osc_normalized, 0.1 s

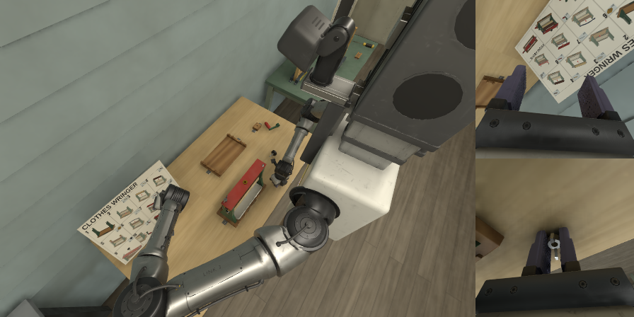R 175 -196 13, -1 -1 -100, -50 -86 1, 16. L 484 300 344, 42 6 -91, 80 45 40, 74. Base. Camera 120 449 1203, 24 -48 -85, -86 -51 4

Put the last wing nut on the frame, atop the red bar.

[0.000, 0.000, 0.006, 0.000, 0.000, 0.000, 1.00, -0.009, -0.009, -0.003, 0.000, 0.007, 0.000, -0.57, 0.000, 0.000, 0.000]
